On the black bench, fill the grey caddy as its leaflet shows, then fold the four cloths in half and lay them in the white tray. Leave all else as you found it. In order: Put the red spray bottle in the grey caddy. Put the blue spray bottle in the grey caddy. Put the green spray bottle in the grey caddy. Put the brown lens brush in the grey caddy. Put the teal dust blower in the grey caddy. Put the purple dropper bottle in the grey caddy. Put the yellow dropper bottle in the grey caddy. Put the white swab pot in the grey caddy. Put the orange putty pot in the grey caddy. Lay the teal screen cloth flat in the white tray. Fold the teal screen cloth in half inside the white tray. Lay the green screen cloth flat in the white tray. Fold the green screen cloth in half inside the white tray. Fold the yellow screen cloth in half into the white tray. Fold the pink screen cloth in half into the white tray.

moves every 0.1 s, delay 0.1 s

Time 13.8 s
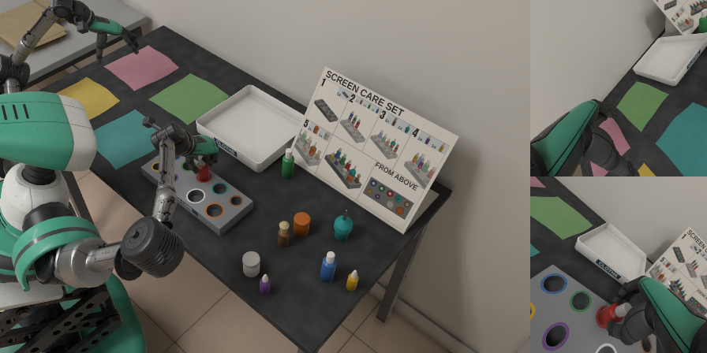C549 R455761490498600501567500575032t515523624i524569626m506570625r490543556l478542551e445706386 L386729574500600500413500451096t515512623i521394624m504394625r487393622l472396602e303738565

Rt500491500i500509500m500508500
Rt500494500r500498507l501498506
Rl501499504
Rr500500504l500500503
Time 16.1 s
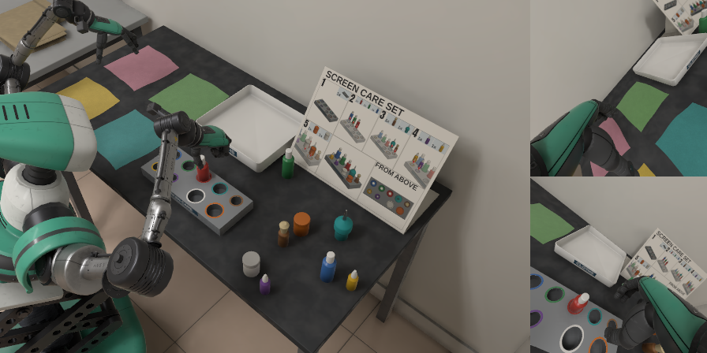C549 R465739474499600501572500570052t515514625i524580626m506580625r490541566l479539560e441707373 L386729574500600500413500451096t515512623i521394624m504394625r487393622l472396602e303738565

R525497461500505500500t500499500m500501500
R525497461500505500500
R525497461499505499500t500499500i500501500
R525496461499505499500
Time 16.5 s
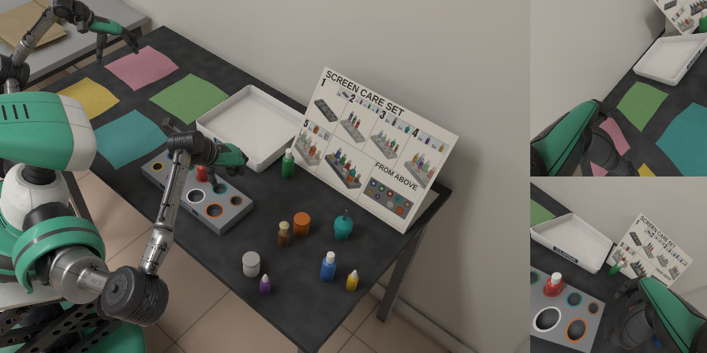C549 R476738458499600502576500564053t515513625i524581626m506581625r490541566l479539560e438714362 L386729574500600500413500451096t515512623i521394624m504394625r487393622l472396602e303738565

R524496461499505500500t500499500i500501500m500501500
R524497461499504500500e496517485
R525497461500505500500t500499500i500501500e496516487
R525497461500505500500e495514488
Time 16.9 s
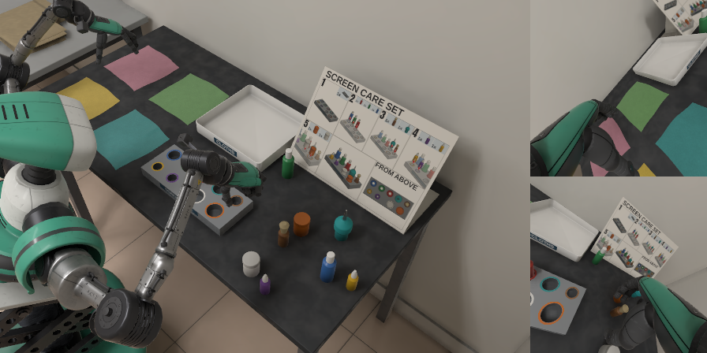C549 R487737441499600501581500559055t515512625i524582626m506582625r490541566l479539560e436721354 L386729574500600500413500451096t515512623i521394624m504394625r487393622l472396602e303738565

R525497461499505500500t500499500i500501500m500501500e495511490
R525497461499505499500e496510492
R524497463499504499500t500499500
R520497469500504500500
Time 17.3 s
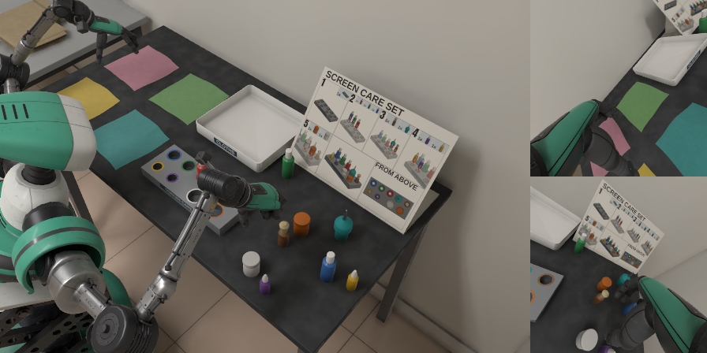C549 R498736424500600501585500553056t515511625i524582626m506583625r490541566l479539560e434726350 L386729574500600500413500451096t515512623i521394624m504394625r487393622l472396602e303738565

R514497478500503500500
R507499488
hold
hold
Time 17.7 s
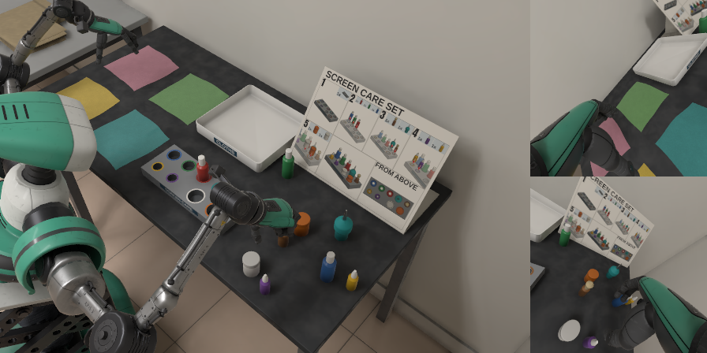C549 R504735414500600501587500550057t515511625i524583626m506583625r490541566l479539560e433728348 L386729574500600500413500451096t515512623i521394624m504394625r487393622l472396602e303738565

hold
hold
hold
R500499499
R500498497500501500500
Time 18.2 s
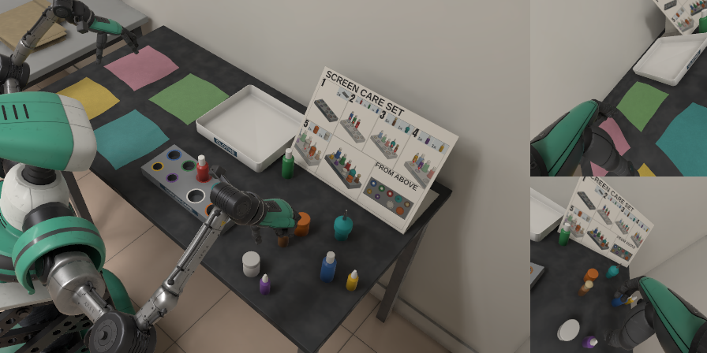C549 R504735414500600500587500550057t515511625i524583626m506583625r490541566l479539560e433728348 L386729574500600500413500451096t515512623i521394624m504394625r487393622l472396602e303738565

R501498493
R502498489501502501500
R502497486502503501500
R503496483503503501500e495501495
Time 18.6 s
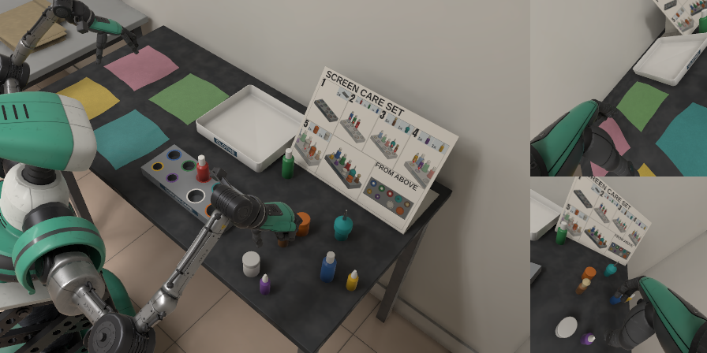C549 R505734411499600501588500547057t515511625i524583626m506583625r490541566l479539560e432729348 L386729574500600500413500451096t515512623i521394624m504394625r487393622l472396602e303738565

R503496480503504501500e493500494
R503496477503504502500e493502494
R503497474504504502500e494504494
R503497473505504502500e494507493
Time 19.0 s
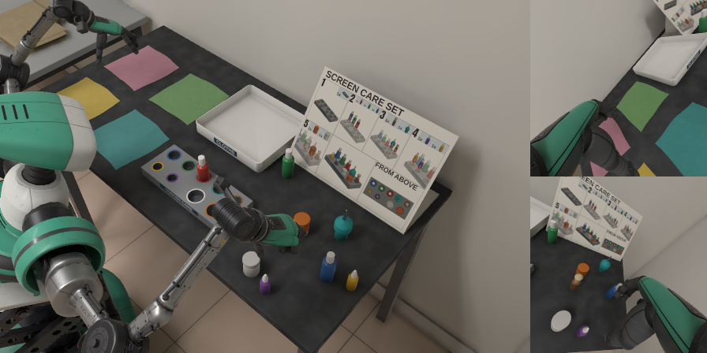C549 R506733402497600506590500543057t515511625i524583626m506583625r490541566l479539560e430730345 L386729574500600500413500451096t515512623i521394624m504394625r487393622l472396602e303738565

R502498471505504503500e493507493
R501500470506504503500e495507494
R501501471507504504500e494509494
R502502472507503504500e495510495
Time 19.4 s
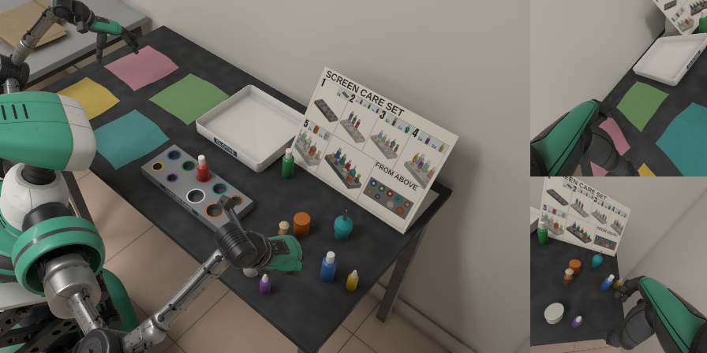C549 R507732390494599515593500537057t515511625i524583626m506583625r490541566l479539560e427733342 L386729574500600500413500451096t515512623i521394624m504394625r487393622l472396602e303738565

R501504473508503504500e497511496
R501506475509502504500e498512497
R501508478509501504500e500514498
R502509482509500505500
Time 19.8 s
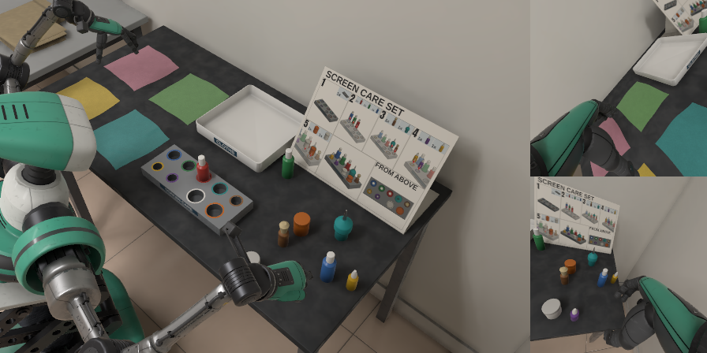C549 R507735380489595528594501534057t515511625i524583626m506583625r490541566l479539560e426738340 L386729574500600500413500451096t515512623i521394624m504394625r487393622l472396602e303738565

R502509486510498504500
R502510489510497504500e502510501
R503509494510497504500e502505501
R504508498509496504500e500497500
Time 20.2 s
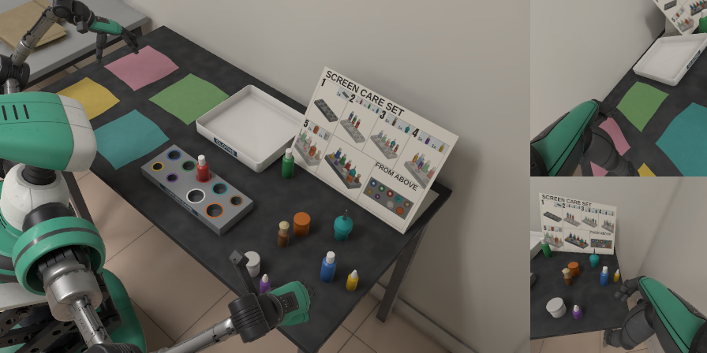C549 R508739375482589541593502537057t515511625i524583626m506583625r490541566l479539560e426743340 L386729574500600500413500451096t515512623i521394624m504394625r487393622l472396602e303738565

R504504502509495502500
R504503505509494502500
R505503509508493502500e526524519
R507501513506493501500e533532525
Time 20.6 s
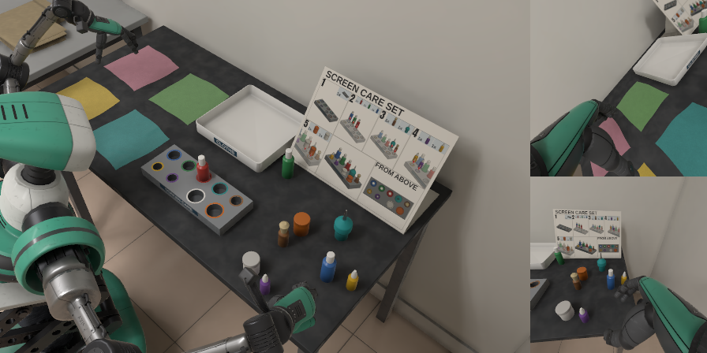C549 R509741376475582551590501544057t515511625i524583626m506583625r490541566l479539560e426740341 L386729574500600500413500451096t515512623i521394624m504394625r487393622l472396602e303738565

R514505521504493501500e545542536
R526512535500494501500
R538519550496494501500
R540518554490498499500
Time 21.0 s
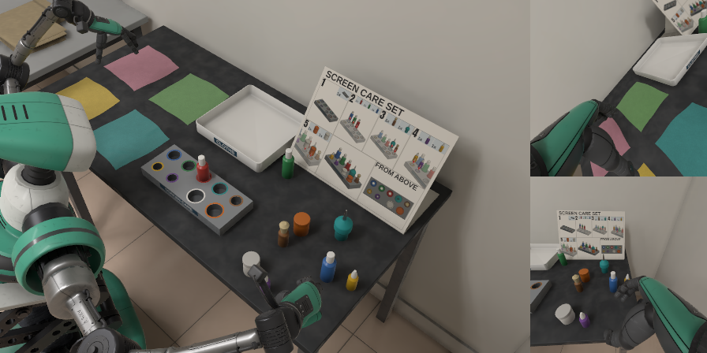C549 R514743382472582549588502548057t515511625i524583626m506583625r490541566l479539560e427734342 L386728574500600500413500451096t515512623i521394624m504394625r487393622l472396602e303738565

R531510543488501497500
R524499533487502494500
R520493530487502493500
R517488528487502492500
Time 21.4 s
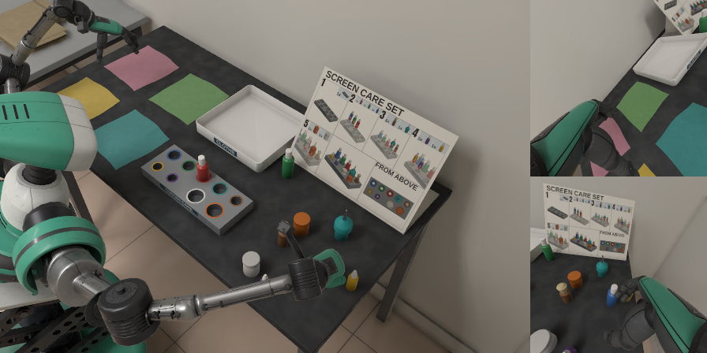C549 R527747399476591533588506547057t515511625i524583626m506583625r490541566l479539560e436717357 L386729574500600500413500451096t515512623i521394624m504394625r487393622l472396602e303738565

R515485525487502492500
R513483521487502491500
R511482517488502491500e503489517
R508481513490502492500
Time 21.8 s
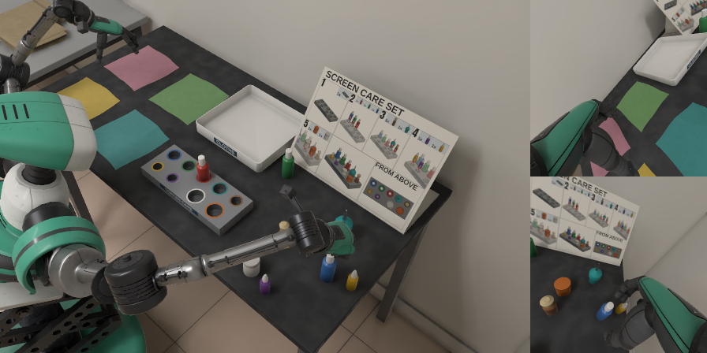C549 R533742408485597518590505544057t515511625i524583626m506583625r490541566l479539560e439709368 L386729574500600500413500451096t515512623i521394624m504394625r487393622l472396602e303738565

R507482509492502493500
R506484507493502494500
R504487506494501495500
R502490504495501496500
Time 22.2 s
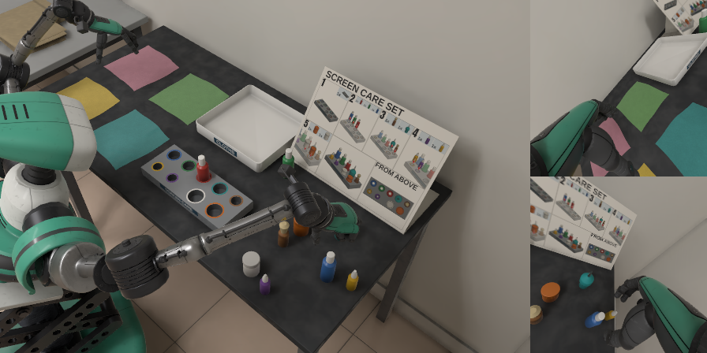C549 R537734412497600504591501541057t515511625i524583626m506583625r490541566l479539560e439705374 L386729574500600500413500451096t515512623i521394624m504394625r487393622l472396602e303738565

R501493502
R501497500499500499500
R500499500
hold
hold
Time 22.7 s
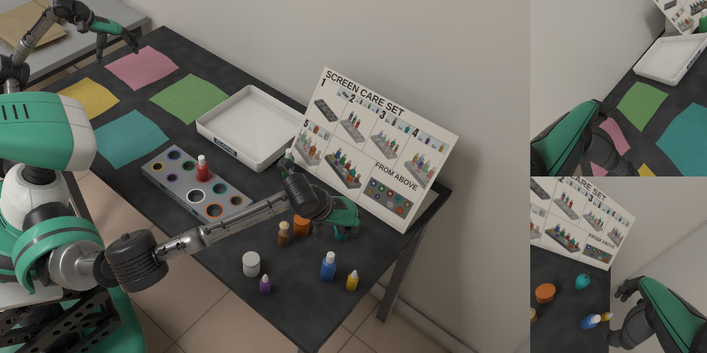C549 R538732413499600501591500541057t515511625i524583626m506583625r490541566l479539560e439703376 L386729574500600500413500451096t515512623i521394624m504394625r487393622l472396602e303738565

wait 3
R499499502
R499498504
R499497504
hold
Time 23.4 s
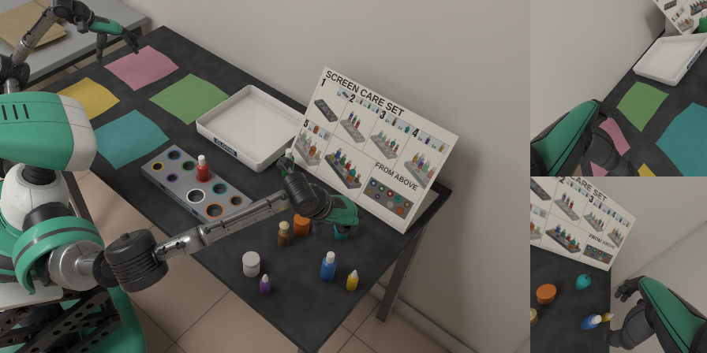C549 R538732414500600501591500541057t515511625i524583626m506583625r490541566l479539560e439703376 L386729574500600500413500451096t515512623i521394624m504394625r487393622l472396602e303738565

hold
hold
R500506499
R500514500
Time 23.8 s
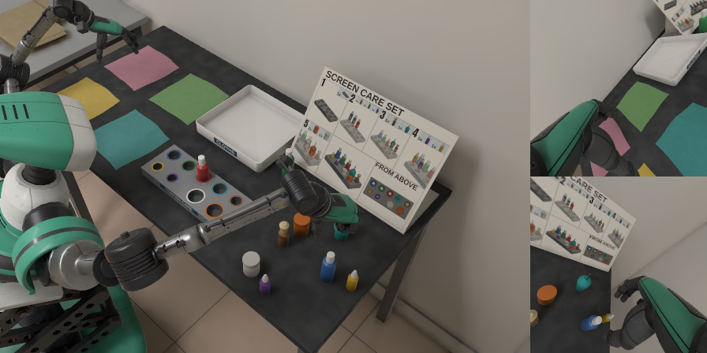C549 R538731415500600501591500541057t515511625i524583626m506583625r490541566l479539560e439703377 L386729574500600500413500451096t515512623i521394624m504394625r487393622l472396602e303738565

R500522500
R501526500
R501529499
R501530499
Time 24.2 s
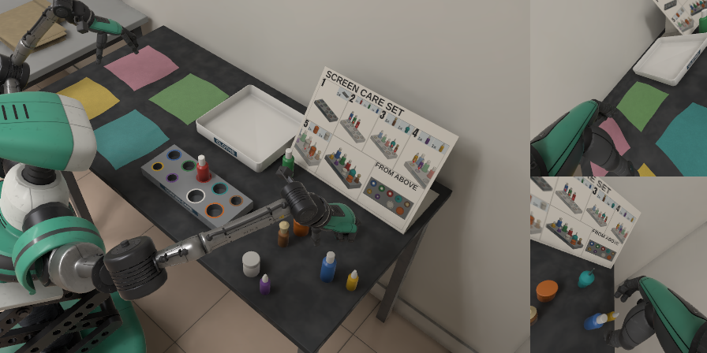C549 R538739415499600501591500541057t515511625i524583626m506583625r490541566l479539560e439705373 L386729574500600500413500451096t515512623i521394624m504394625r487393622l472396602e303738565

R500530499
R500529500
R500524500
R500517500
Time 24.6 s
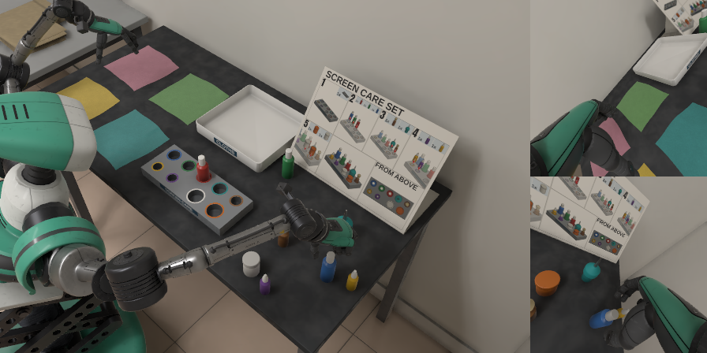C549 R538754414499600501591500541057t515511625i524583626m506583625r490541566l479539560e439708369 L386729574500600500413500451096t515512623i521394624m504394625r487393622l472396602e303738565

R500508500
R500502500
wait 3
R500500499
R500500498
R500501496
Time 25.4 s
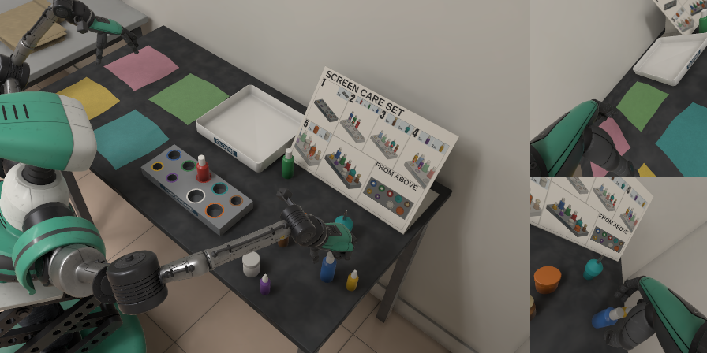C549 R538757414499600501591500541057t515511625i524583626m506583625r490541566l479539560e440710368 L386729574500600500413500451096t515512623i521394624m504394625r487393622l472396602e303738565

R500501496
hold
R500499499
hold
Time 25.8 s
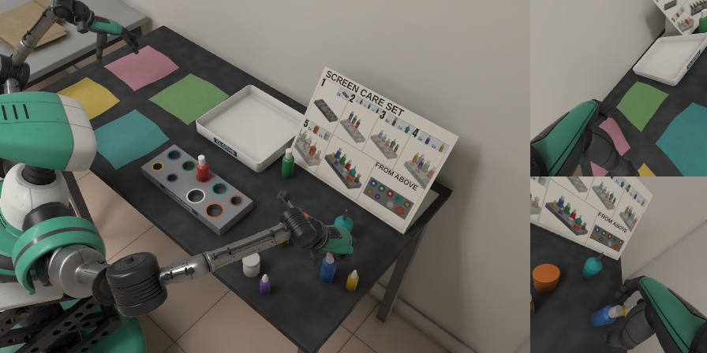C549 R538758413500600501591500541057t515511625i524583626m506583625r490541566l479539560e439710368 L386729574500600500413500451096t515512623i521394624m504394625r487393622l472396602e303738565

hold
R500502500t500501500m500499500
R501506501t500503500i500498500m500497500
R501509501t500504500i499498500m500498500
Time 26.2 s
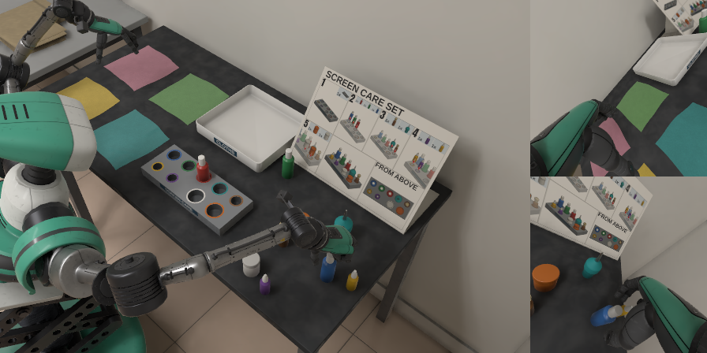C549 R538758413500600501591500541057t515511625i524583626m506583625r490541566l479539560e439710368 L386729574500600500413500451096t515512623i521394624m504394625r487393622l472396602e303738565

R501511501t500502500m500498500
R500511500t500502500i500499500
R500509500t500506499i500496499m500496499r500500499l500500499
R500507500t500499500i501500500m500499500r500500501l500499500
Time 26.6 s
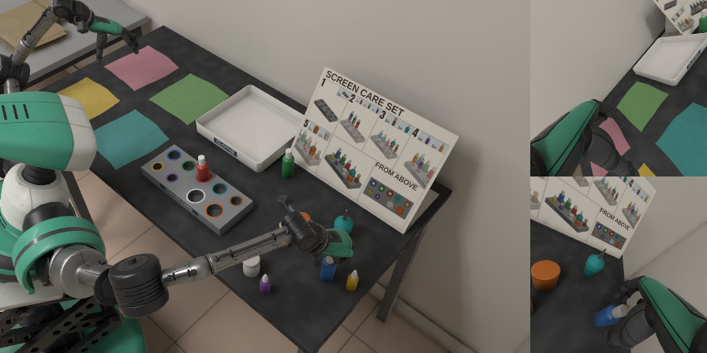C549 R539762413499600501591500541052t515514625i523581626m506580625r490541566l479539560e440711368 L386729574500600500413500451096t515512623i521394624m504394625r487393622l472396602e303738565

R500505500t500505500i500497500m500497500r500499500l500500499
Rt500499500i500499500m500499500r500500501l501500500
R500500500t500505500i500497500m500498500r500500499
Rt500502500i500498500m500498500r500500501e498496502
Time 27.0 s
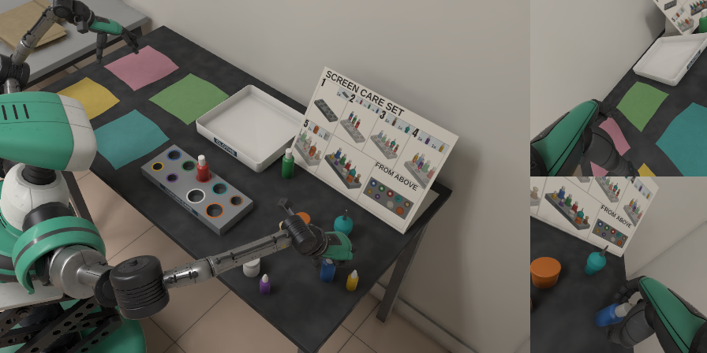C549 R539764413499600501591500541045t515517624i524578625m506577625r490540566l479539559e440712367 L386729574500600500413500451096t515512623i521394624m504394625r487393622l472396602e303738565

Rt500504500i500495500m500496500
Rt500504500i500495500m500496500
Rt500504500i500495500m500496500
Rt500504500i500495500m500496500
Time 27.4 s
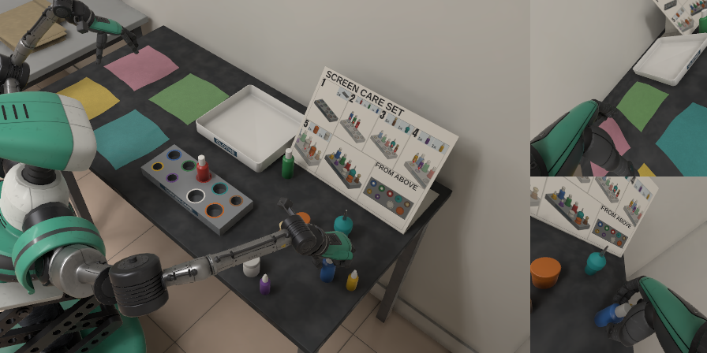C549 R539764414500600501591500541037t515521624i524573625m506574625r490540567l479539559e440711368 L386729574500600500413500451096t515512623i521394624m504394625r487393622l472396602e303738565

Rt500504500i500495500m500496500r500500499
Rt500504500i500495500m500496500
Rt500499500i500498500m500496500
Rt500503499m500499500
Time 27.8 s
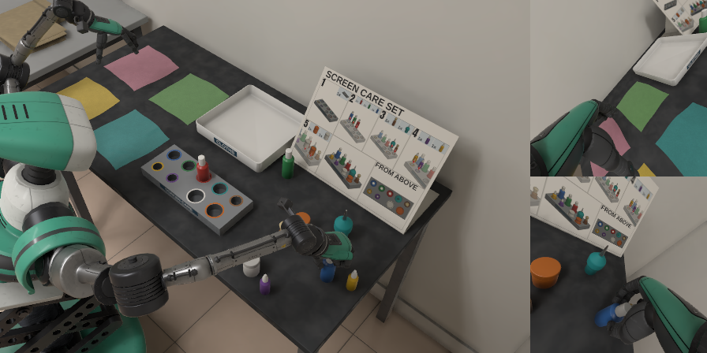C549 R539764413500600501591500541030t515524625i524568625m506570625r490540566l479539559e440711368 L386729574500600500413500451096t515512623i521394624m504394625r487393622l472396602e303738565

Rt500509498i499497499m500498499r500500498l500500499
Rt501516496i499495498m500496498r500500497l500500497
Rt501515496i499493498m500494498r500500497
Rr500500497l501500497
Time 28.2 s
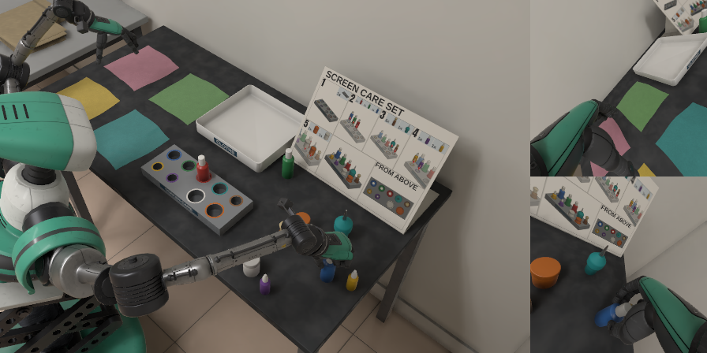C549 R539764414500600501591500541028t515525624i524568625m506569625r490540565l479539559e440711368 L386729574500600500413500451096t515512623i521394624m504394625r487393622l472396602e303738565

Rt501513497r500500497
Ri499492498r500500497l501501498
Rr500500497l500500498
hold
R500498500r500501497l500500498
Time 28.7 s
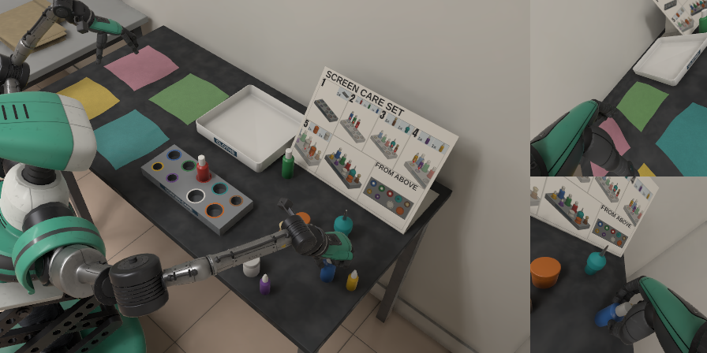C549 R539764413500600501591500541027t515526624i524568625m507569625r490540560l479540554e440711368 L386729574500600500413500451096t515512623i521394624m504394625r487393622l472396602e303738565

R500492500
R499484500
R499475500m499493498r499501499l500501499
R499468500
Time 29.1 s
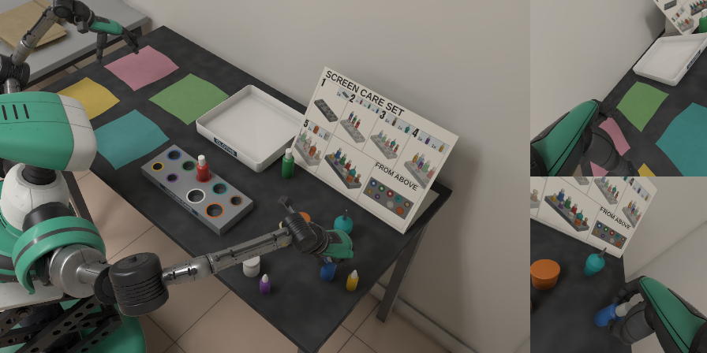C549 R539761413499600501591500541027t515526624i524567625m507569625r491541557l479540552e440710368 L386729574500600500413500451096t515512623i521394624m504394625r487393622l472396602e303738565

R499464500
R499464500m500494498r500502499l500501499
R499464500
R499465500
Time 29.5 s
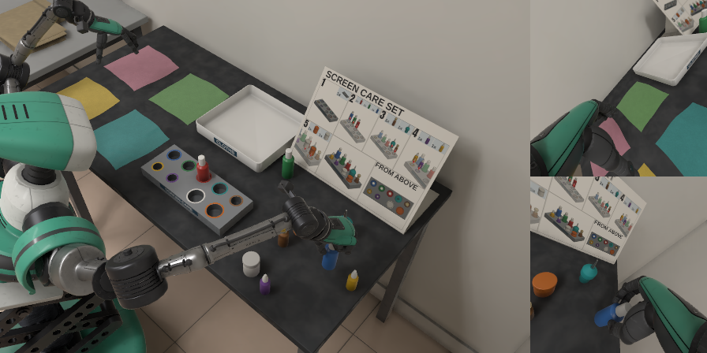C549 R539747413500600501591500541027t515526624i524567625m506568625r490542556l478541551e439707371 L386729574500600500413500451096t515512623i521394624m504394625r487393622l472396602e303738565

R497468501
R493471503
R485476507
R477483512500499500500
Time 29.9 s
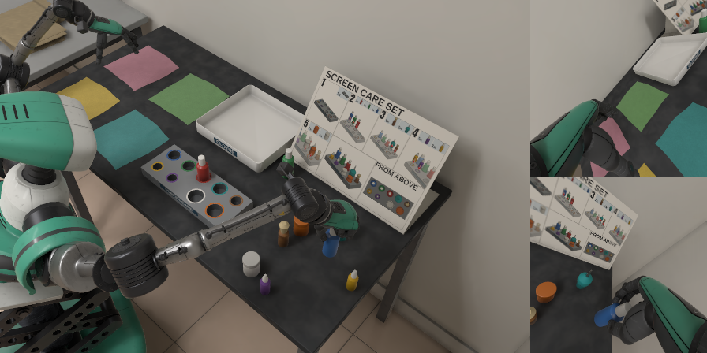C549 R538734414500600501591500541027t515526624i524567625m506568625r490543556l478542551e439704375 L386729574500600500413500451096t515512623i521394624m504394625r487393622l472396602e303738565

R468491516500498500500
R461497519499497500500e476489481
R457500521499497500500e476489482
R456500521500498500500e478491484
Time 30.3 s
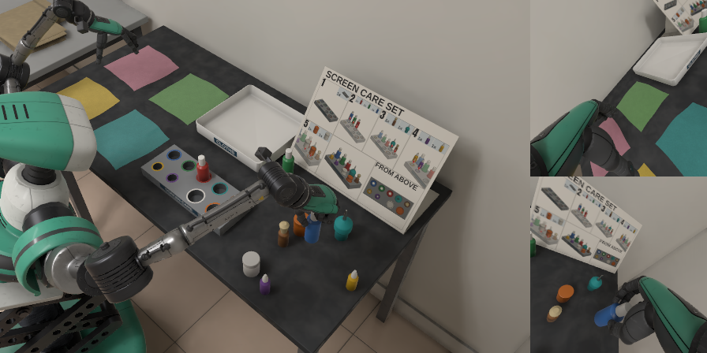C549 R527729420500600501590500543027t515526624i524567625m506568625r490543556l478542551e431699369 L386729574500600500413500451096t515512623i521394624m504394625r487393622l472396602e303738565

R457500521500498500500
R457500522500497501500
R458500522500497501500
R458500522500497501500
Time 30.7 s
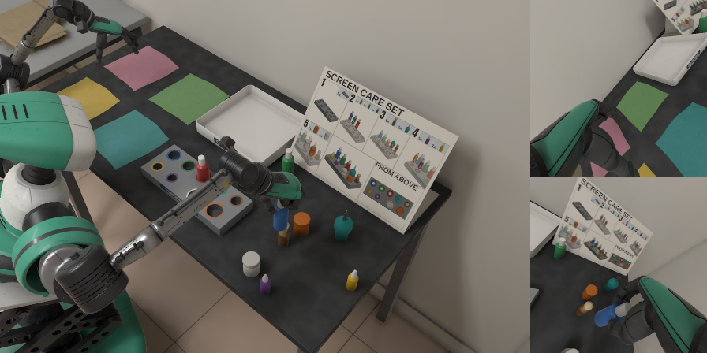C549 R506730430501600500588499547027t515526624i524567625m506568625r490543556l478542551e422696362 L386729574500600500413500451096t515512623i521394624m504394625r487393622l472396602e303738565

R457500522500497500500
R457500522500497500500
R457500522e492499495
R458500522500498501500
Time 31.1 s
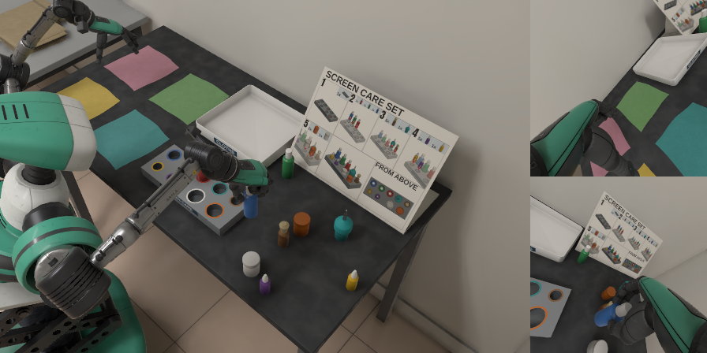C549 R488730440501600500586499551027t515526624i524567625m506568625r490543556l478542551e416694360 L386729574500600500413500451096t515512623i521394624m504394625r487393622l472396602e303738565

R458500522500497501500
R459500521500497501500e497498500
R466500517500497500500
R476500512
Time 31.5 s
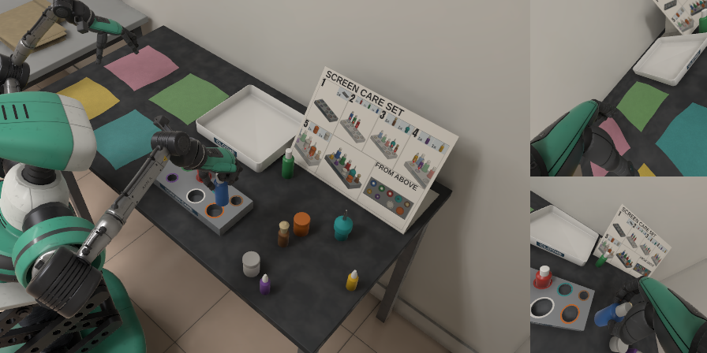C549 R470730449501600500584500554027t515526624i524567625m506568625r490543556l478542551e413693359 L386729574500600500413500451096t515512623i521394624m504394625r487393622l472396602e303738565

R487499507
hold
R500500500
hold
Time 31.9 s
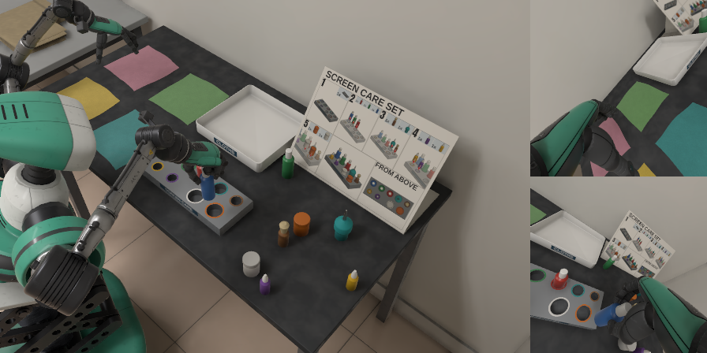C549 R463730453501600500584499555027t515526624i524567625m506568625r490543556l478542551e412692359 L386729574500600500413500451096t515512623i521394624m504394625r487393622l472396602e303738565

hold
hold
B500501504
B499502514
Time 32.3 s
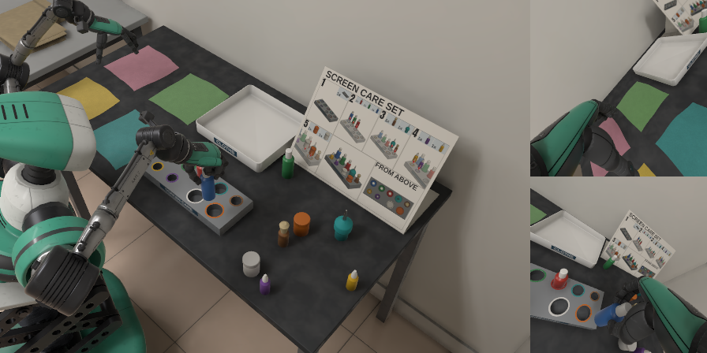C549 R464730453500600500583500555027t515526624i524567625m506568625r490543556l478542551e412692359 L386729574500600500413500451096t515512623i521394624m504394625r487393622l472396602e303738565

B497504529
B495506544
B494508557
B494509566
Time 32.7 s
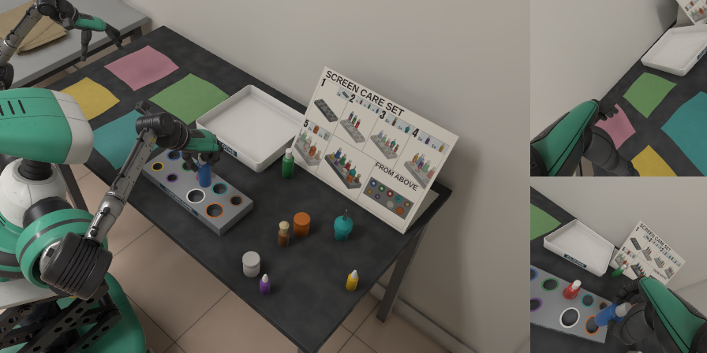C549 R459730467500600500578500563027t515526624i524567625m506568625r490543556l478542551e416692367 L370729580500600500418500442096t515512623i521394624m504394625r487393622l472396602e291738563

B493509571
B493509572
B493509569
B494508563
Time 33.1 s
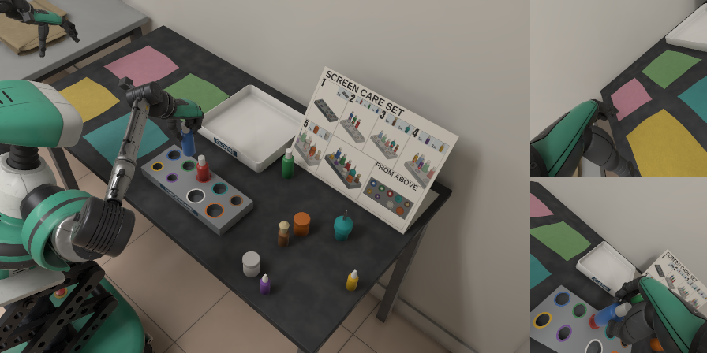C549 R445730494500600500563500578027t515526624i524567625m506568625r490543556l478542551e423692387 L334729587500600500432500427096t515512623i521394624m504394625r487393622l472396602e261738554

B494507553
B496506540
B498504525
hold
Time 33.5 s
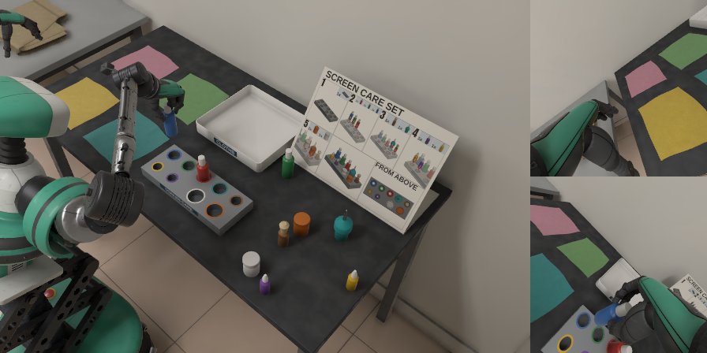C549 R431730511501600500551500586027t515526624i524567625m506568625r490543556l478542551e426692404 L309729587500600500443500418096t515512623i521394624m504394625r487393622l472396602e240738543

hold
hold
hold
hold
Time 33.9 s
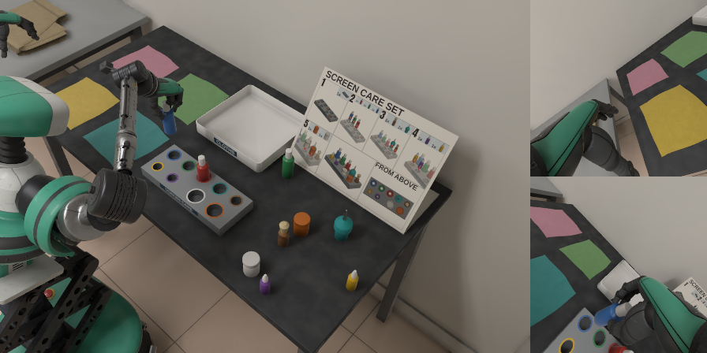C549 R431730512500600500551500586027t515526624i524567625m506568625r490543556l478542551e426692406 L308729587500600500444500417096t515512623i521394624m504394625r487393622l472396602e237738541

hold
hold
R500505500
R499512500
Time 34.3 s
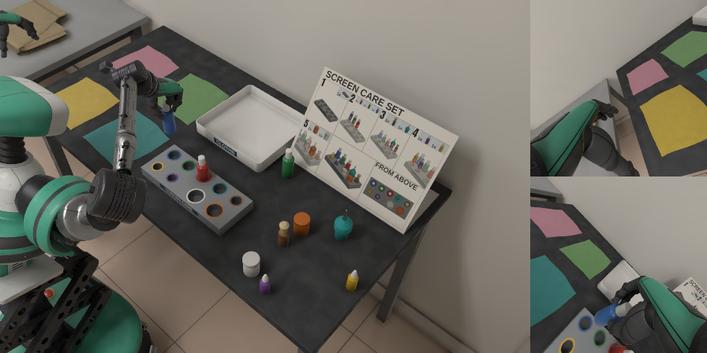C549 R431730512500600500551500586027t515526624i524567625m506568625r490543556l478542551e426692406 L308729587500600500444500417096t515512623i521394624m504394625r487393622l472396602e237738542

R500521500
R500525500
R500526501
R500524500m500493497
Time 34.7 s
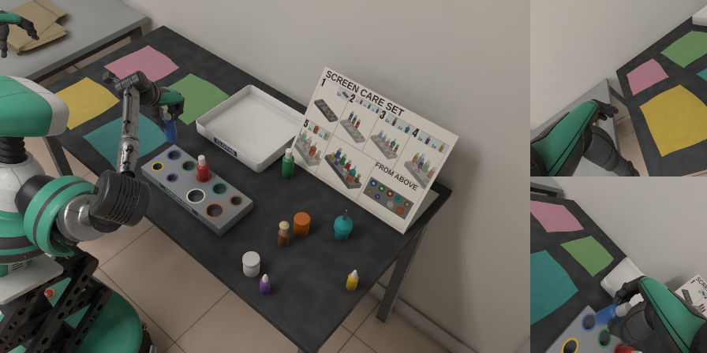C549 R431739512500600500551500586027t515526624i524567625m506568625r490543556l478542551e428694405 L308729587500600500444500417096t515512623i521394624m504394625r487393622l472396602e237738542

R499521500
R500517500
R500515500
R500515500
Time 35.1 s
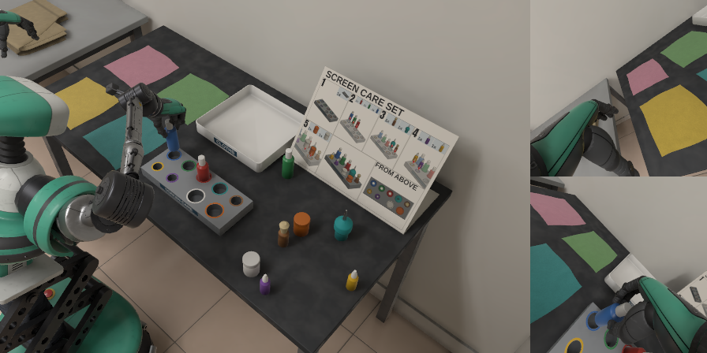C549 R431747512500600500551500586027t515526624i524567625m506568624r490543556l478542551e429695406 L308729587500600500444500417096t515512623i521394624m504394625r487393622l472396602e237738542

R500513500
R500509500
R500504499
hold
